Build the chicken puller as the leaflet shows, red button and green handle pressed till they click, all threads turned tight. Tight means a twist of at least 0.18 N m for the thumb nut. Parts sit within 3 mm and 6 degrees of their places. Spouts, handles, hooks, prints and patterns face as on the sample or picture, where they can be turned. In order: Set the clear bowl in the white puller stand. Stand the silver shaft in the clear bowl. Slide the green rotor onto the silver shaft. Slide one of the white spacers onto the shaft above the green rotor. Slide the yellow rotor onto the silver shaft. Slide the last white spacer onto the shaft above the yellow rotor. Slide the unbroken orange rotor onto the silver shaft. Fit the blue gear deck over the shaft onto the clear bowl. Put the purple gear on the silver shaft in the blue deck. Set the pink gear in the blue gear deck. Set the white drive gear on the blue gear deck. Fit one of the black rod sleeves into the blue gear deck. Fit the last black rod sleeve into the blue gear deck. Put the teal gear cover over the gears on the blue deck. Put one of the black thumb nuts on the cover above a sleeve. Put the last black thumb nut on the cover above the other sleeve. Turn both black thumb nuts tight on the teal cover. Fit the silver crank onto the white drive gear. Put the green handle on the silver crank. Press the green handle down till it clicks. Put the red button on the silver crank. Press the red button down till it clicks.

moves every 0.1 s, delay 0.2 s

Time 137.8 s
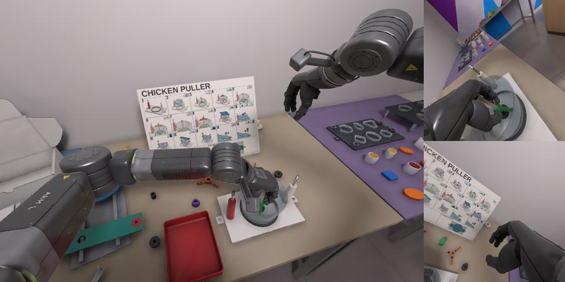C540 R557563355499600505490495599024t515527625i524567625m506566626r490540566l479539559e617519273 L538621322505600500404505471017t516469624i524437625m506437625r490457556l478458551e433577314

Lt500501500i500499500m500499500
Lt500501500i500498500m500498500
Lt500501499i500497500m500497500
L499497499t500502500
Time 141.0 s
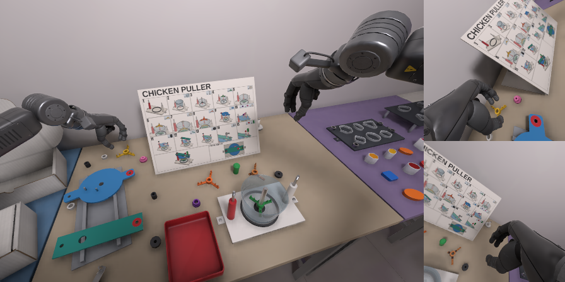C540 R557563355500600505490495599024t515527625i524567625m506566626r490540566l479539559e618520273 L414603370503600504461505408032t515477624i524430625m506430625r490460566l478461560e374560274

L456533517501492501500
L463536513501493501500
L479530507
L492520502500498500500
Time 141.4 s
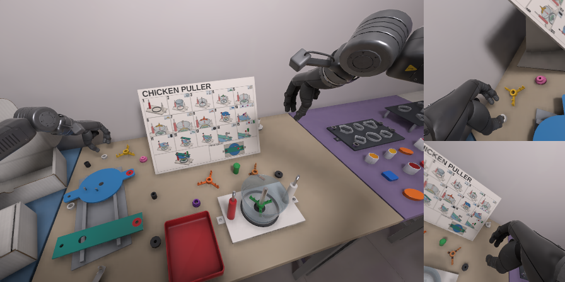C540 R557563355500600505490495599024t515527625i524567625m506566626r490540566l479539559e618519273 L393617377502600505472505404032t515477624i524430625m506430625r490460566l478461560e375563275

L501510500
L502504499
hold
hold
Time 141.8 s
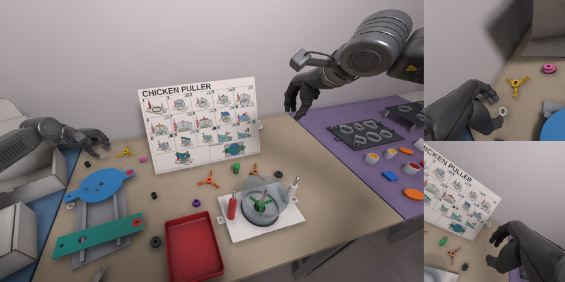C540 R557563355500600505490495599024t515527625i524567625m506566626r490540566l479539559e618519273 L389625379502600505475505403032t515477624i524430625m506430625r490460566l478461560e377567277

hold
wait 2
L502498499
L503498499
hold
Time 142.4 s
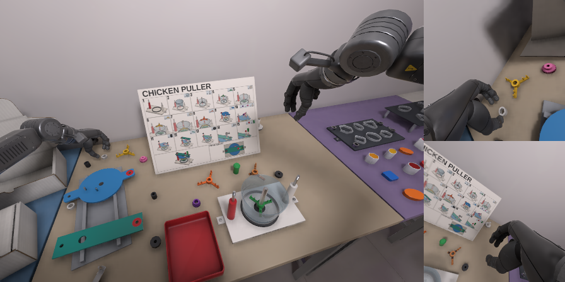C540 R557563355500600505490495599024t515527625i524567625m506566626r490540566l479539559e618519273 L389625379502600505475505403032t515477624i524430625m506430625r490460566l478461560e377567277

hold
L501504498501491500500
L502510497501483500500
L502511497500487500500
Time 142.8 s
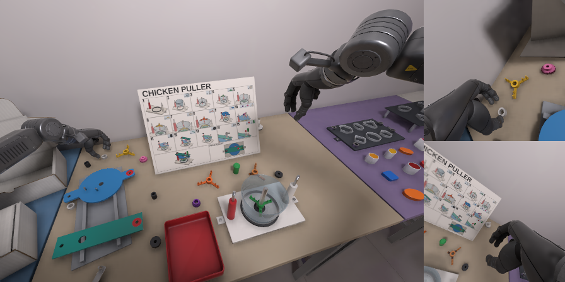C540 R557563355500600505490495599024t515527625i524567625m506566626r490540566l479539559e618519273 L389625379502600505476505403032t515477624i524430625m506430625r490460566l478461560e377567277

L502508498500495500500
L501505499
L501503499t500498500i500503500m500502500
Lt500493500i500505500m500508500
